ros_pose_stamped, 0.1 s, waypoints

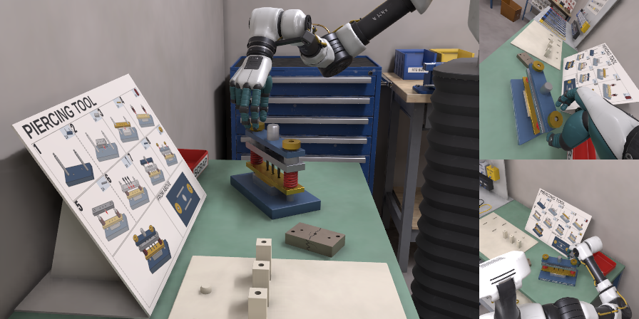R 482 -418 1013, 0 0 -100, 97 23 0, 54, tips 15 12 124, 24 82 125, 6 81 125, -10 40 66, -21 39 59. Base. Camera 1341 159 1263, -77 -56 -31, -58 81 -2
pose: {position: {x: 0.4817, y: -0.4176, z: 1.0126}, orientation: {x: -0.621, y: -0.784, z: 0.001, w: 0.002}}
gripper: {position: 0.0543}
thumb: {thumb_x: 0.0149, thumb_y: 0.0123, thumb_z: 0.1244}
index: {index_x: 0.0236, index_y: 0.0817, index_z: 0.1255}
middle: {middle_x: 0.0060, middle_y: 0.0815, middle_z: 0.1252}
ring: {ring_x: -0.0098, ring_y: 0.0400, ring_z: 0.0657}
little: {little_x: -0.0210, little_y: 0.0391, little_z: 0.0592}
base: {forward: 0.0000, left: 0.0000, turn_left: 0.000}

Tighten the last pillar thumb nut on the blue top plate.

pose: {position: {x: 0.4830, y: -0.4169, z: 1.0062}, orientation: {x: -0.624, y: -0.781, z: 0.000, w: 0.000}}
gripper: {position: 0.0536}
thumb: {thumb_x: 0.0155, thumb_y: 0.0135, thumb_z: 0.1244}
index: {index_x: 0.0237, index_y: 0.0827, index_z: 0.1253}
middle: {middle_x: 0.0062, middle_y: 0.0816, middle_z: 0.1252}
little: {little_x: -0.0212, little_y: 0.0392, little_z: 0.0591}
base: {forward: -0.0001, left: 0.0002, turn_left: 0.000}
